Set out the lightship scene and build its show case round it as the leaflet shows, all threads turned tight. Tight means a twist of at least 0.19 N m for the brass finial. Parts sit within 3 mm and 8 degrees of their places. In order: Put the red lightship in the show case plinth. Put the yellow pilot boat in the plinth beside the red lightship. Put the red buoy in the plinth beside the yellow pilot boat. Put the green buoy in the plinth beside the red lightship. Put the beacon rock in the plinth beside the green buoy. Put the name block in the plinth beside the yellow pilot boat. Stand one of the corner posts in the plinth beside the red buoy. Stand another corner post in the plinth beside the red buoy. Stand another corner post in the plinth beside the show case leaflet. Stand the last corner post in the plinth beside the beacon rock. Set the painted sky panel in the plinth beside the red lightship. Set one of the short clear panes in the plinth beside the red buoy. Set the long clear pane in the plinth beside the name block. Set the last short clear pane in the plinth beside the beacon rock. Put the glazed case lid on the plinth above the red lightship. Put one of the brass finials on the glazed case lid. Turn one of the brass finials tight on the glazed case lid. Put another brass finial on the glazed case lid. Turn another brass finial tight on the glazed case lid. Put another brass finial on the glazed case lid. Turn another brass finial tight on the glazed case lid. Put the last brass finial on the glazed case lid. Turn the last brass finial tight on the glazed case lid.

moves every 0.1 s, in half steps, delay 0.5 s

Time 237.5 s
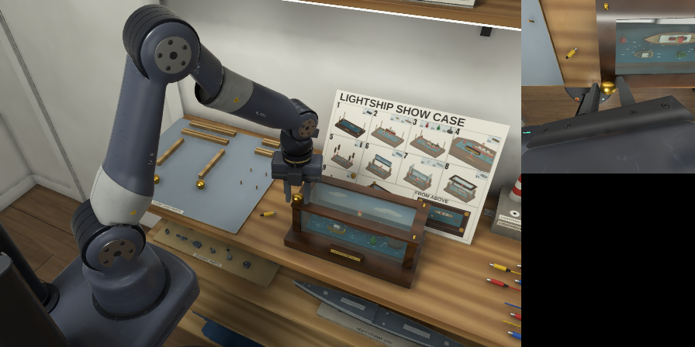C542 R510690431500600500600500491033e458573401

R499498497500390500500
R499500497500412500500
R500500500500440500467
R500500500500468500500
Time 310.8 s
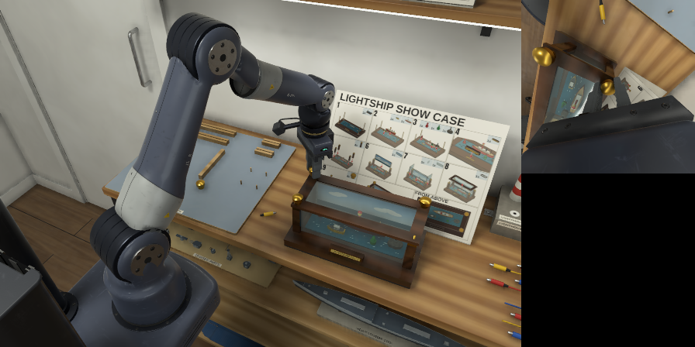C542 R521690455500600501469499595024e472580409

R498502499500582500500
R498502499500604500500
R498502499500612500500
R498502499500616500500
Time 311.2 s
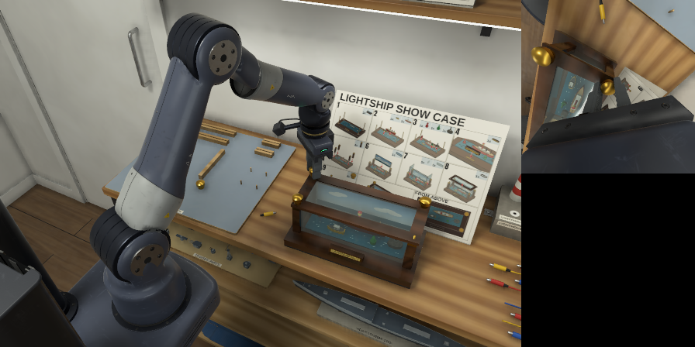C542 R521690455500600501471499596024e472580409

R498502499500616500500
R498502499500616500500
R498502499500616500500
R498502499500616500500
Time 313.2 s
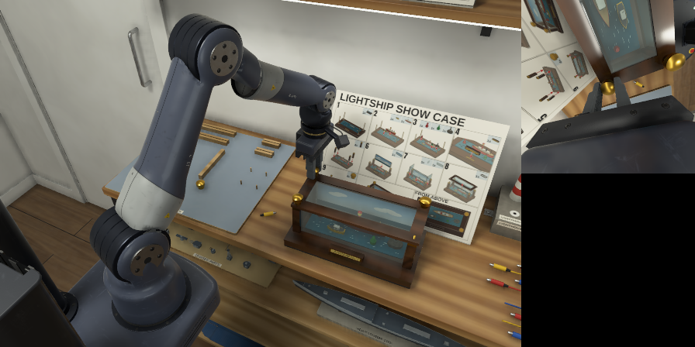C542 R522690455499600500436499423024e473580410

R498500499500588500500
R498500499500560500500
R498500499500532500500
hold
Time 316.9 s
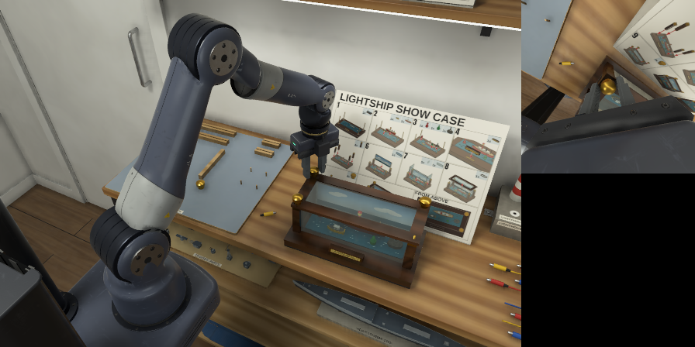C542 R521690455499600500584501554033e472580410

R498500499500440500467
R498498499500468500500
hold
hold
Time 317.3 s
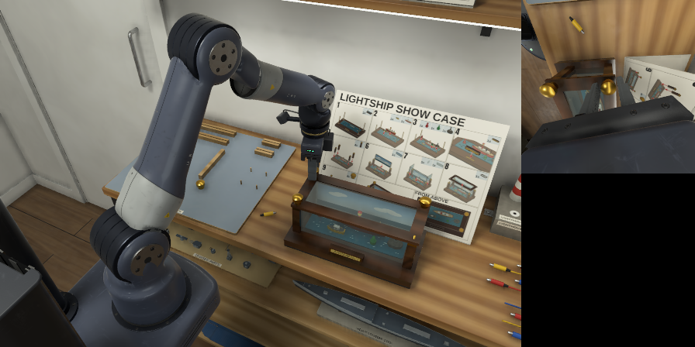C542 R521690455499600500513500599033e472580409

R500498500501504498500
R500498500501524498500
R500498500500552500500
R500498500500582500500
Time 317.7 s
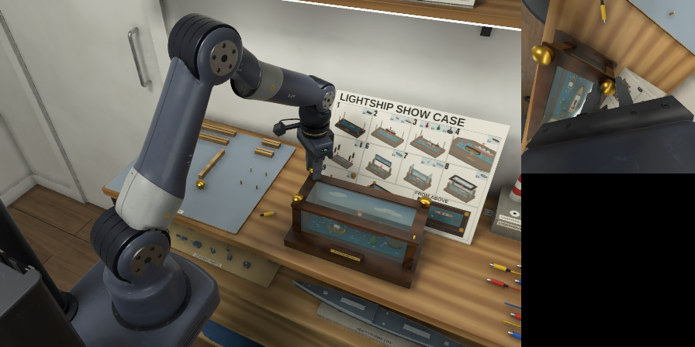C542 R521690455499600500466500594025e472580409

R501498498500602500500
R499498497500612500500
R499498497500614500500
R499498497500614500500
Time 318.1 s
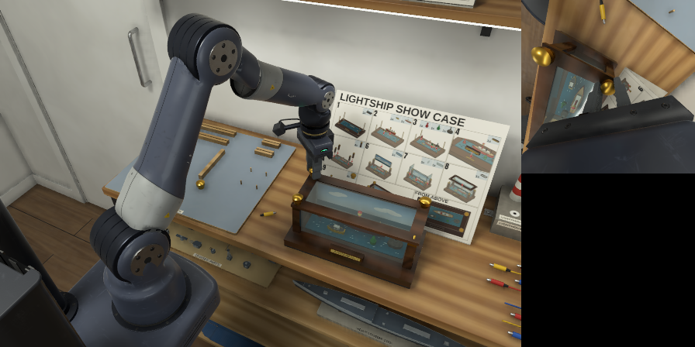C542 R521690455499600500468500595024e472580409

R499498497500614500500
R499498497500616500500
R499500497500616500500
R499500497500616500500
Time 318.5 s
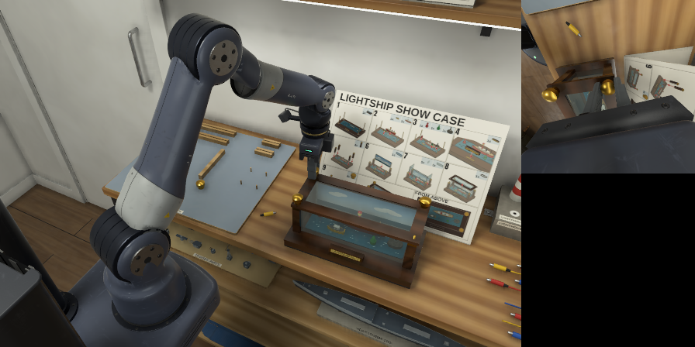C542 R521690455499600500543500590024e472580409

R498500496500616500500
R498500496500616500500
R498500496500616500500
R498500496500614500500
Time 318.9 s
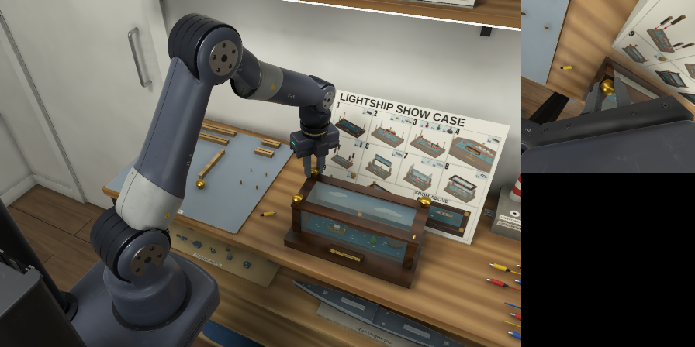C542 R521690455499600500597501525024e472580409

R497500498500614500500
R497500498500616500500
R497500498500616500500
R497500498500614500500
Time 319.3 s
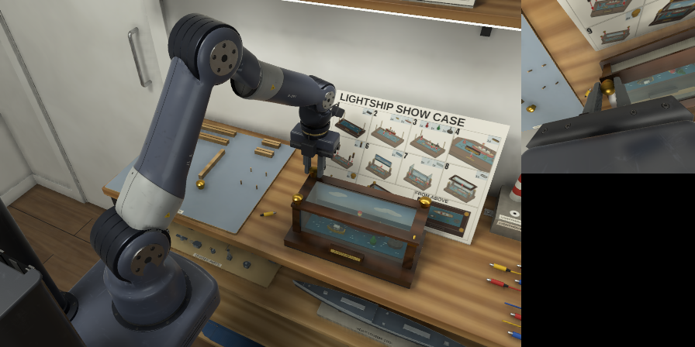C542 R522690455499600500581501441024e472580409

R497500498500616500500
R497500498500616500500
R497500498500616500500
R498500499500616500500
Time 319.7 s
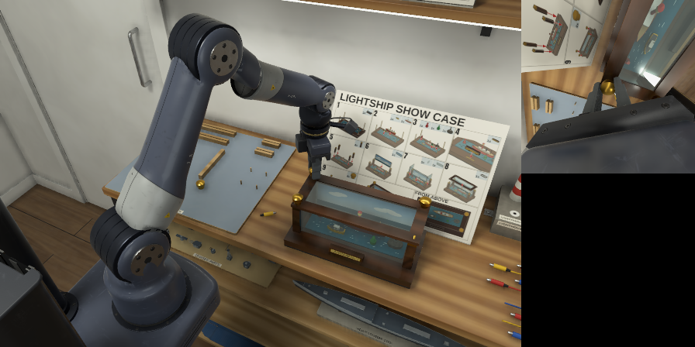C542 R522690455500600500507500400024e472580409

R497500501500614500500
R497500501500614500500
R497500501500608500500
R498500499500586500500
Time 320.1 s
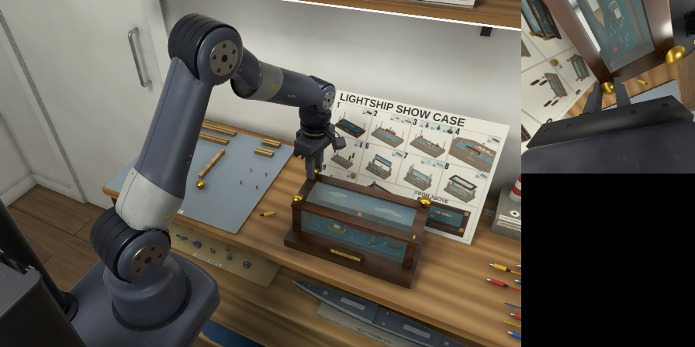C542 R522690455500600500429500430024e472580409

R498500499500562500500
R498500499500532500500
hold
R500500500500502500500
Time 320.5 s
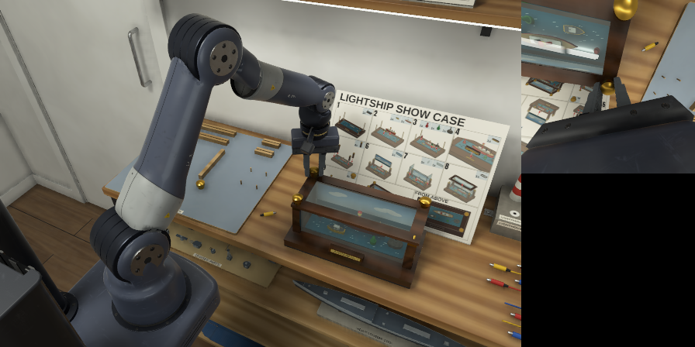C542 R521690455499600500401499511024e472580410

hold
hold
R500500500500498500510
R500500500500498500509
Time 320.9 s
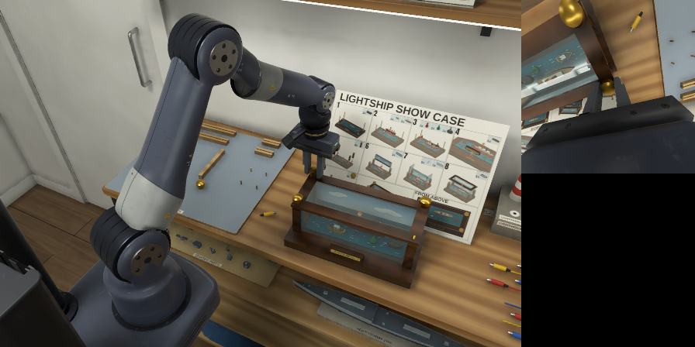C542 R521690455499600500417499555024e472580409

R498500499500500500500
hold
R498498499500496500500
R500498500500476500500
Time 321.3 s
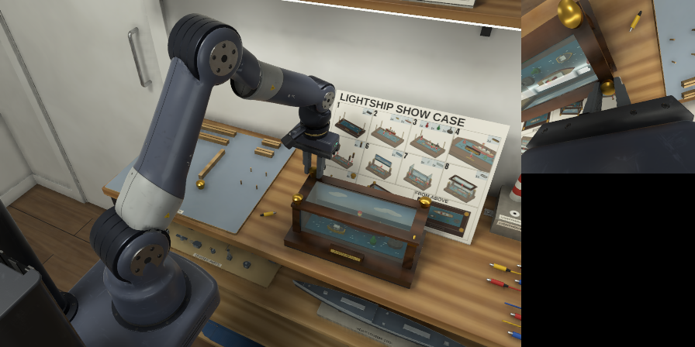C542 R521690455499600500417499556024e472580410

R501498498500448500500
R499498497500420500500
R499500497500398500500
R498500499502386501500
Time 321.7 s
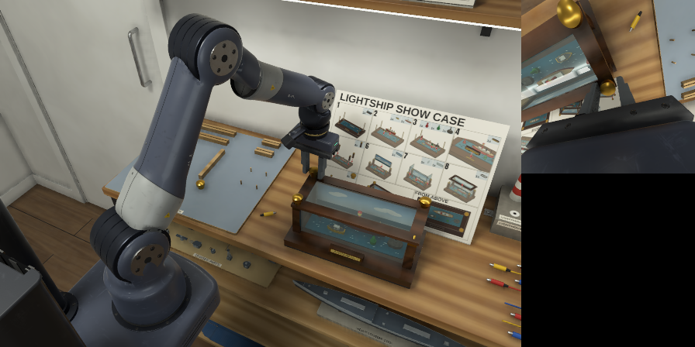C542 R521691455499600500417499556033e472580410

R498498499502386501500
R501498498500386500500
R501498498500386500500
R498500499500386500500
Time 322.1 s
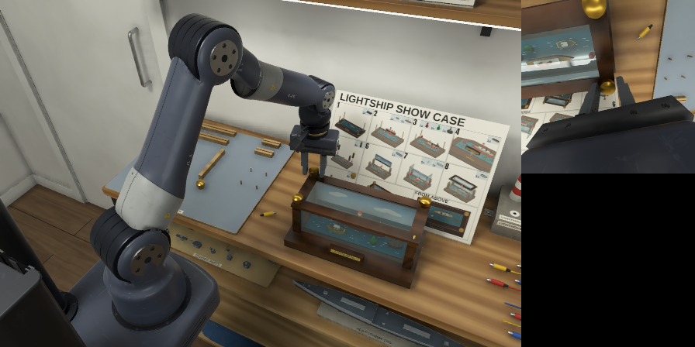C542 R521690455499600500405499531033e472580410

R499500497500386500500
R499498497500386500500
R499498497500386500500
R498498499500384500500
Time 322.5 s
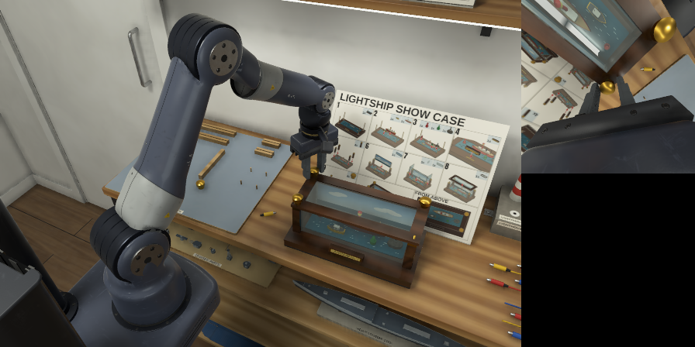C542 R521690455499600500420500440033e472580410

R500500500500386500500
R500500500500388500500
R499498497500386500500
R499498497500384500500
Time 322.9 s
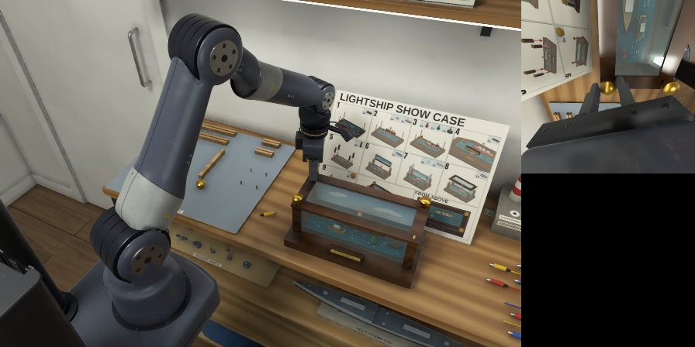C542 R521690455499600500495500400033e472580410

R499498497500384500500
R500500500500386500500
R498500499500386500500
R498500499500386500500
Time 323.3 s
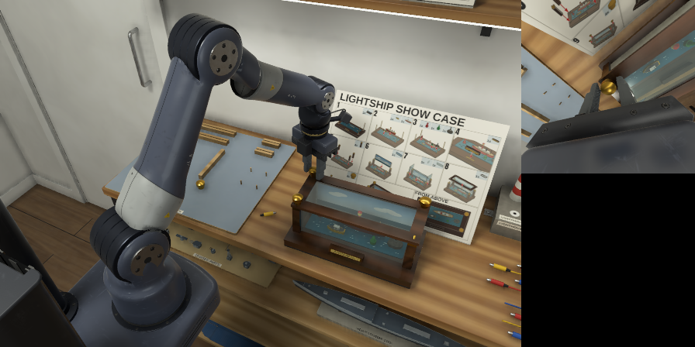C542 R521691455500600500573500431033e472580410

R499498497500386500500
R501498498500386500500
R500498500500384500500
R498500499500386500500
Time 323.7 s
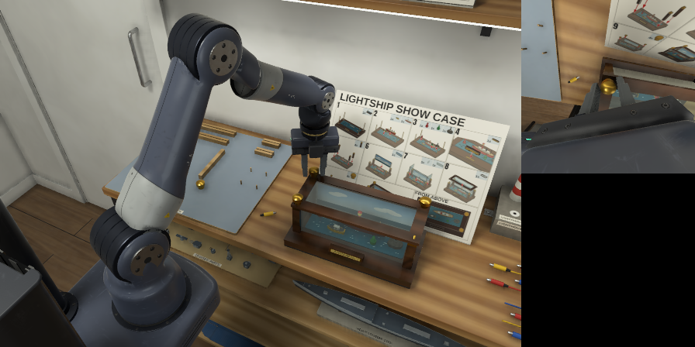C542 R521690455499600500599501512033e472580409

R499500497500390500500
R499498497500412500500
R498498499500438500467
R498498499501468498500
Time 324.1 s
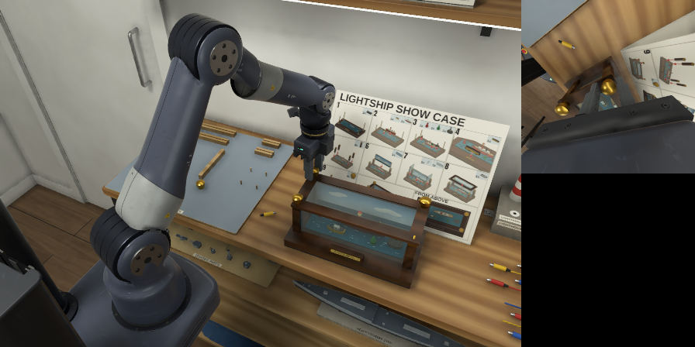C542 R521690455499600500555500584033e472580410

hold
hold
R500500500502504501500
R500500500502526501500
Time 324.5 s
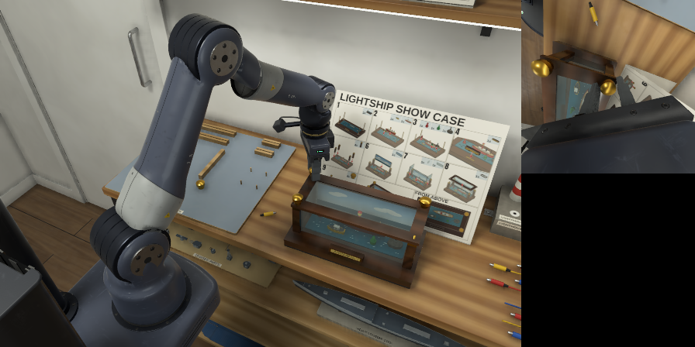C542 R521691455499600500479500598033e472580410

R500500500500552500500
R500500500500580500500
R501500498500602500500
R501500498500612500500
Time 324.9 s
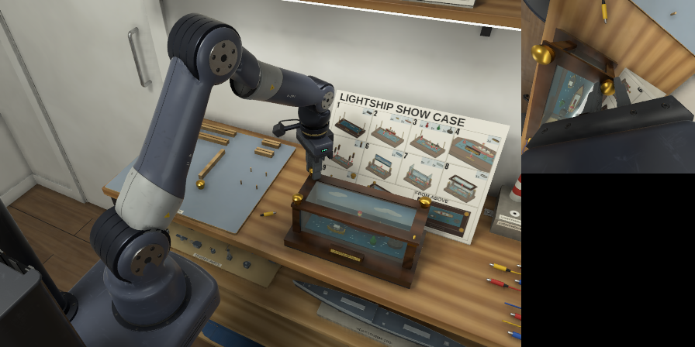C542 R521690455500600500466500594024e472580410

R501500498500616500500
R499500497500614500500
R499500497500614500500
R499500497500614500500
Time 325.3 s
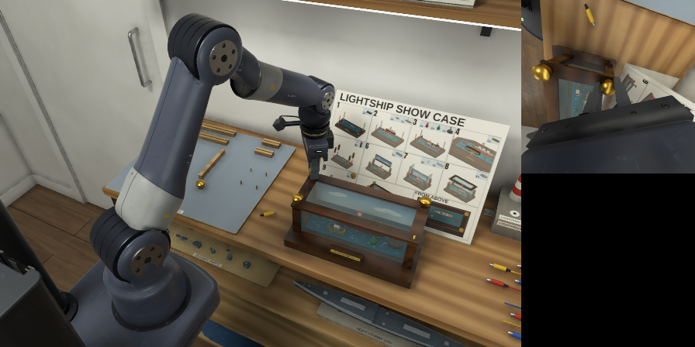C542 R521690455499600500502500600024e472580410

R499500497500616500500
R499500497500614500500
R498500496500616500500
R498500496500614500500
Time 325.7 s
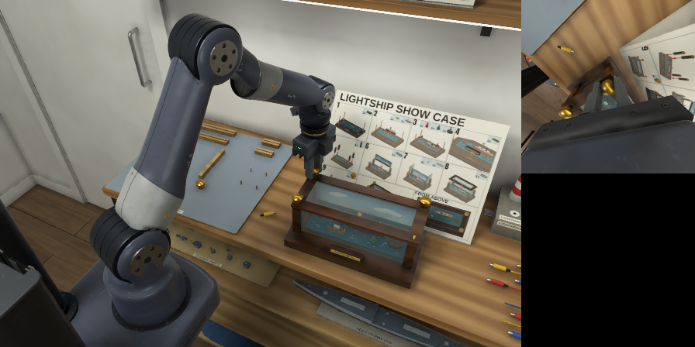C542 R521691455499600500578501563024e472580410

R498500496500616500500
R498500496500614500500
R498500496500614500500
R497500498500614500500
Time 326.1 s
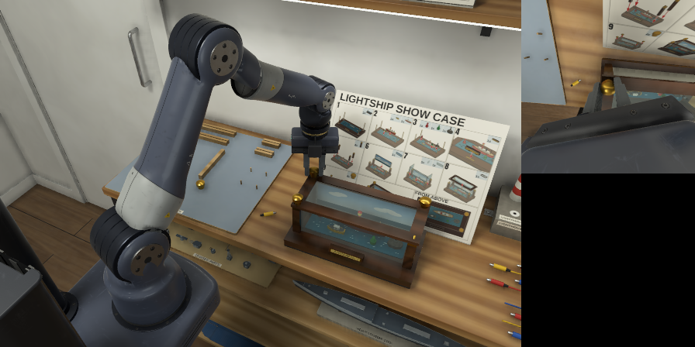C542 R522691455499600500598501481024e473580410

R497500498500614500500
R497500498500616500500
R497500498500616500500
R497500498500614500500
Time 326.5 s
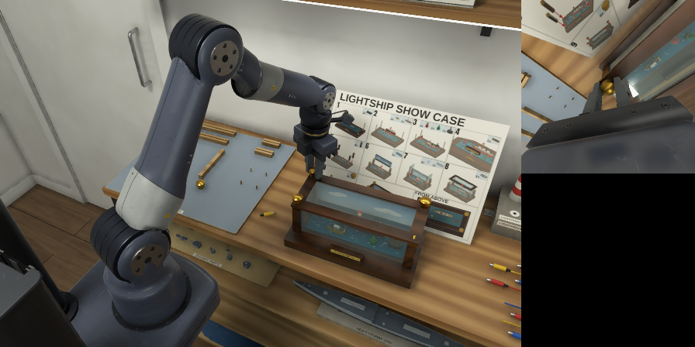C542 R522691455499600500549501413024e473580410

R496500500500614500500
R497500501500614500500
R497500501500614500500
R497500501500614500500
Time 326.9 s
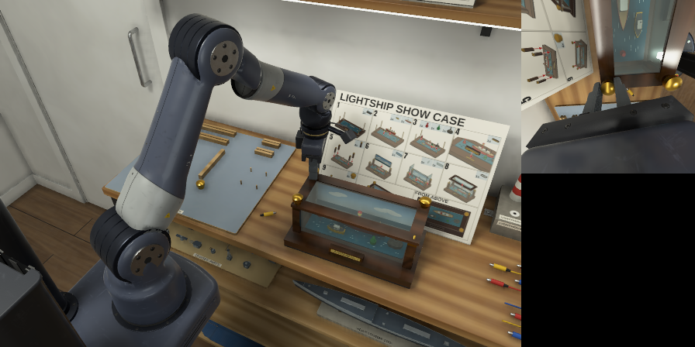C542 R522691455499600500475500403024e473580409

R497500501500608500500
R497500501500588500500
R500500500500562500500
R500500500500532500500
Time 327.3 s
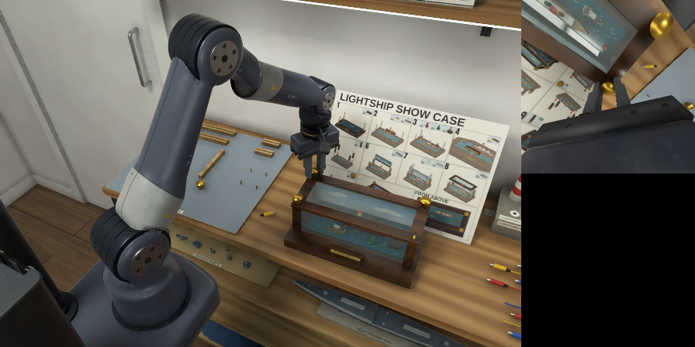C542 R522691455500600500406500467024e472580409

hold
hold
R500500500500500500510
R500500500500500500509
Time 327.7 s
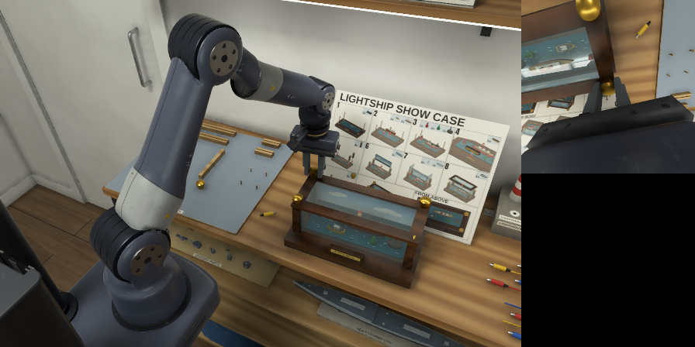C542 R521691455499600500410500543024e472580410

hold
hold
R498498499500494500500
R498498499500474500500
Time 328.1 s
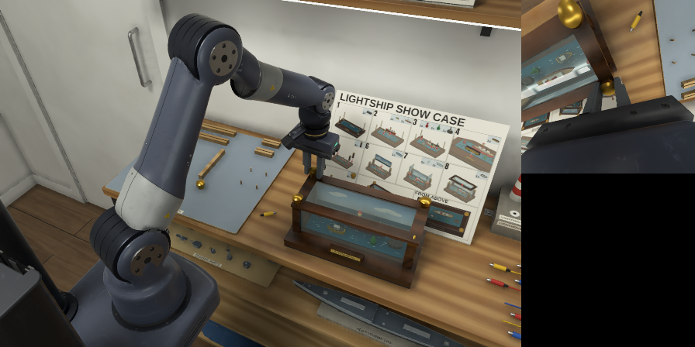C542 R521691455499600500417500556024e472580410

R498498499500450500500
R499500497500420500500
R499500497500396500500
R499498497500388500500
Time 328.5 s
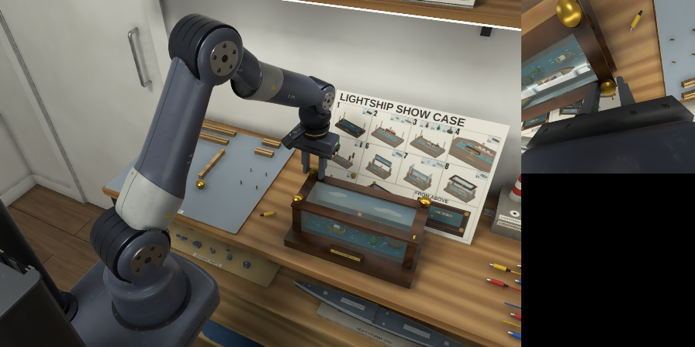C542 R521691455499600500417500556033e473581410

R500498500500386500500
R500500500500386500500
R499500497500386500500
R499498497500384500500
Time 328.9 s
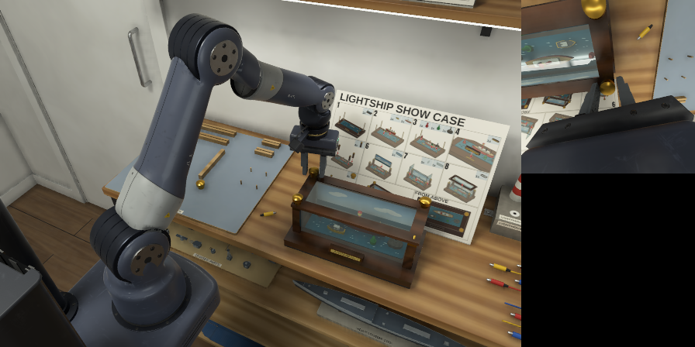C542 R521691455499600500402500521033e472580410

R499498497499384502500
R498498499499386502500
R500500500500386500500
R500500500502384501500
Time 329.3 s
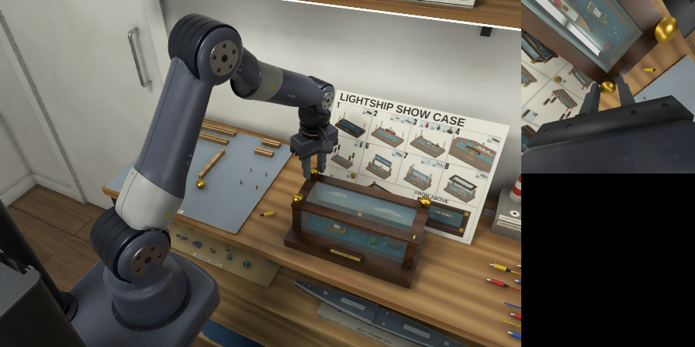C542 R521691455500600500420500440033e472580410

R499500497500384500500
R499498497500384500500
R498498499500386500500
R498498499500386500500
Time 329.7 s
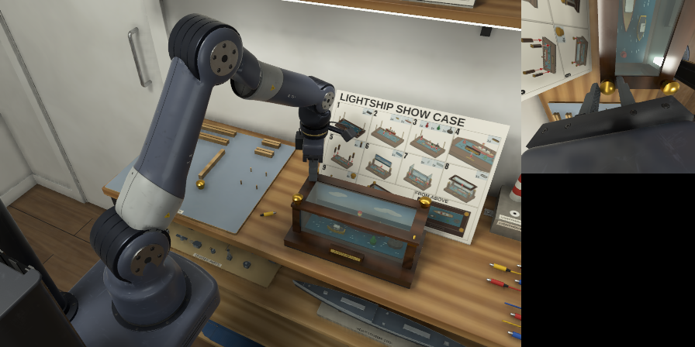C542 R521691455499600500495500400033e472580410

R499498497500386500500
R499498497500384500500
R501500498500384500500
R500500500500386500500
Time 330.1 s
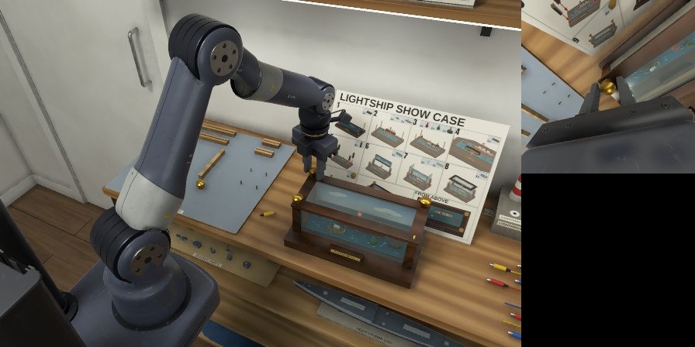C542 R521691455500600500566500425033e472580410

R498500499500386500500
R498498499500386500500
R499498497500386500500
R501498498500386500500
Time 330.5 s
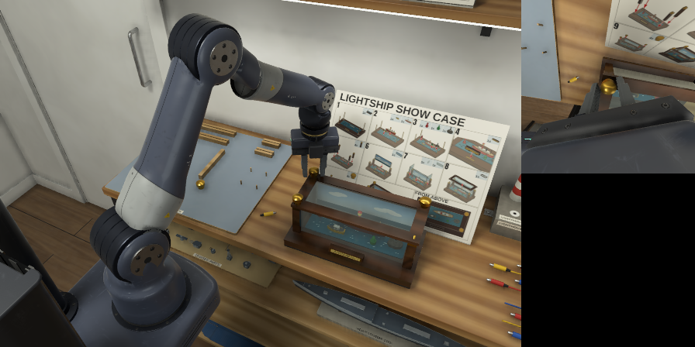C542 R521691455499600500599501513033e472580410

R501500498500390500500
R498500499500412500500
R498498499500440500467
R498498499502468501500
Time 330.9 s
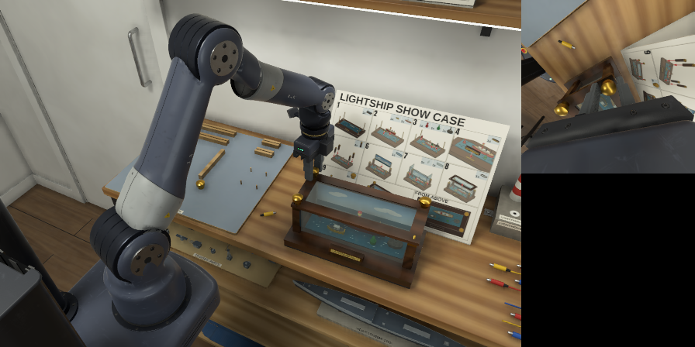C542 R521691455499600500554501584033e473581410

hold
hold
R500500500501504498500
R500500500501526498500
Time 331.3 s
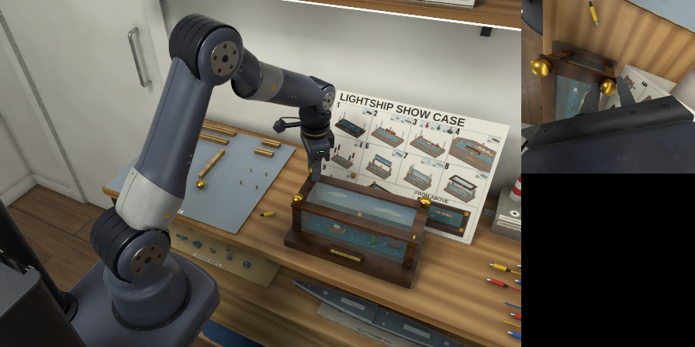C542 R521691455499600500479500598033e473581410

R500500500500552500500
R500500500500580500500
R499500497500602500500
R499500497500614500500
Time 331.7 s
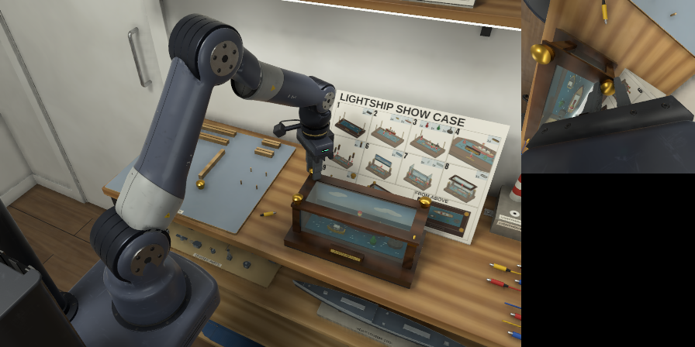C542 R521691455499600500465500594024e473581410

R499500497500614500500
R499500497500614500500
R499500497500614500500
R499500497500614500500
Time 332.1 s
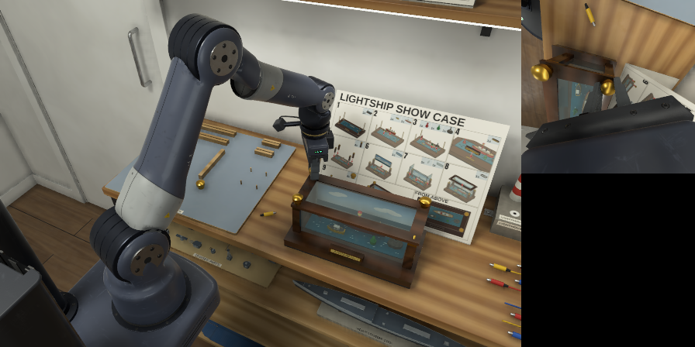C542 R521691455499600500501500600024e472580410

R499500497500614500500
R499500497500616500500
R498500496500614500500
R498500496500614500500
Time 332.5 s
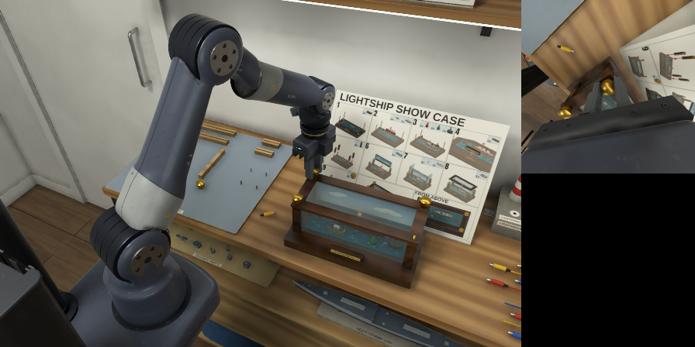C542 R521691455499600500577501564024e472580410

R498500496500616500500
R498500496500614500500
R497500498500614500500
R497500498500616500500
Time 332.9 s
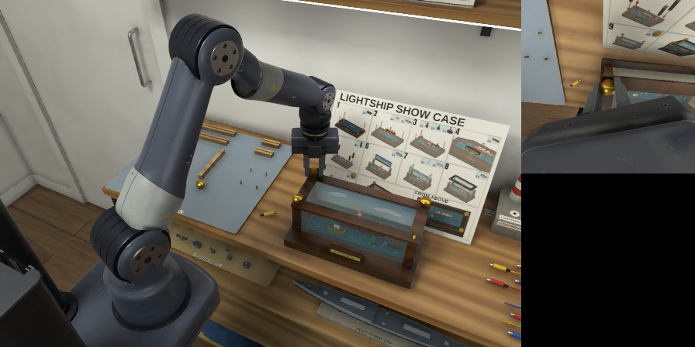C542 R522691455499600500598501481024e473581410

R497500498500616500500
R497500498500614500500
R497500498500616500500
R497500498500614500500
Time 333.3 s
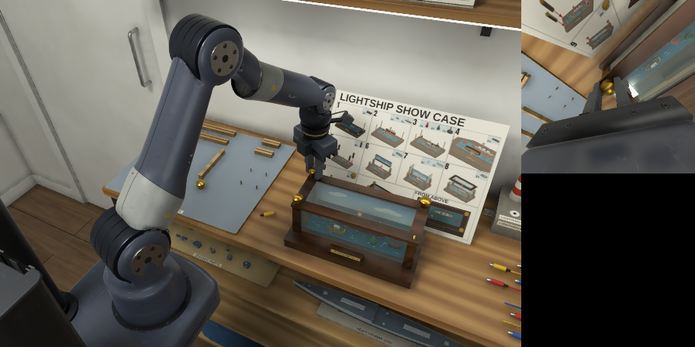C542 R522691455499600500550501413024e473581410

R497500498500614500500
R498500499500614500500
R498500499500614500500
R497500501500616500500
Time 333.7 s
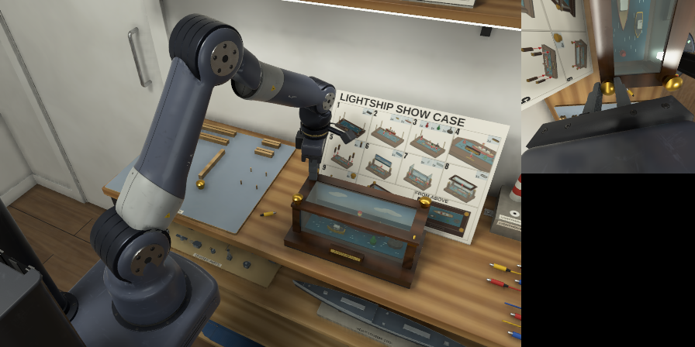C542 R522691455499600500465500406024e473580410

R497500501500612500500
R498500499500586500500
R498500499500562500500
R498500499500532500500
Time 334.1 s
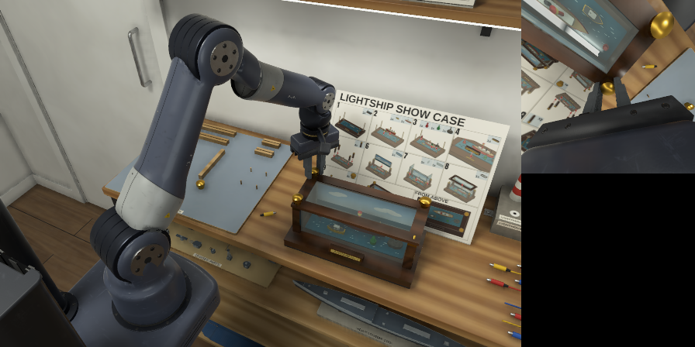C542 R522691455499600500406500466024e473580410

R498500499500510500500
hold
hold
R498500499500500500510
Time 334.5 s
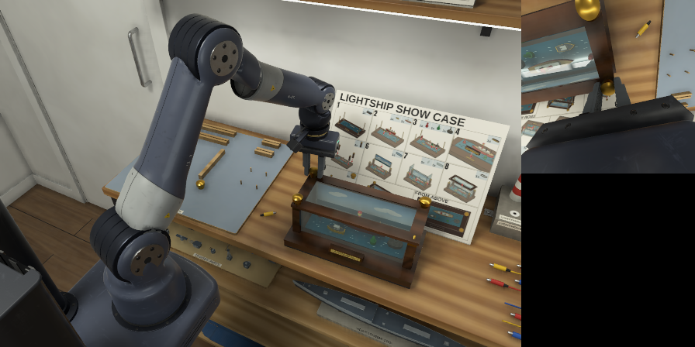C542 R521691455499600500410499543024e473580410

R498500499500500500509
hold
hold
R500498500500486500500
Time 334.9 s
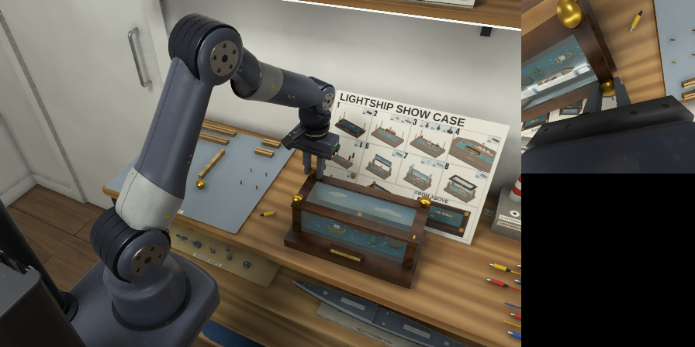C542 R521691455499600500417499556024e472580410

R500498500500462500500
R501500498500432500500
R499500497500406500500
R499498497500390500500
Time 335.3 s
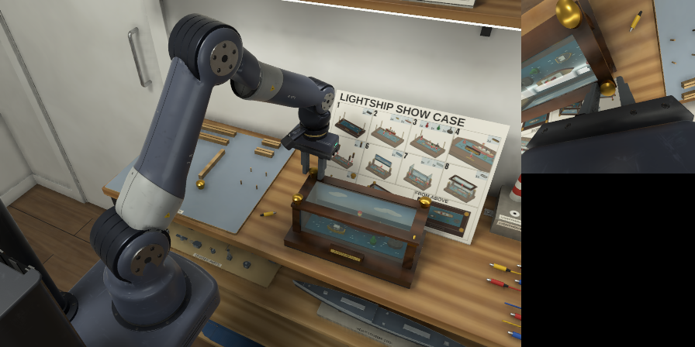C542 R521691455499600500417499556033e472581410

R498498499500384500500
R500498500500384500500
R501498498500384500500
R499500497502384501500
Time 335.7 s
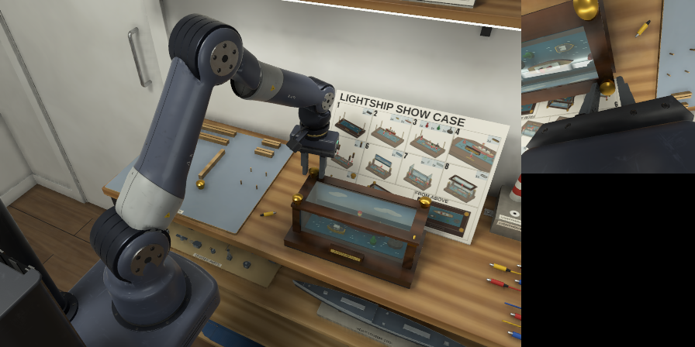C542 R521691455499600500407499538033e473581410

R499500497500382500500
R498498499500384500500
R498498499500386500500
R501498498500386500500
